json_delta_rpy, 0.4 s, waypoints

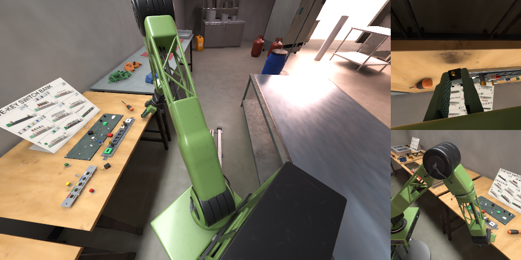R 810 -73 28, 41 59 -70, -86 51 -7, 21. Base. Camera -1 141 676, 50 -46 -74, -68 -74 0

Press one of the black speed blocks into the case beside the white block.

{"arm": {"position": {"x": 15.6, "y": -35.2, "z": 21.1}, "rotation": {"roll": -22.4, "pitch": 6.5, "yaw": 15.3}, "grip": 0.11}, "base": {"forward": -0.2, "left": 0.1, "turn_left": 0.0}}
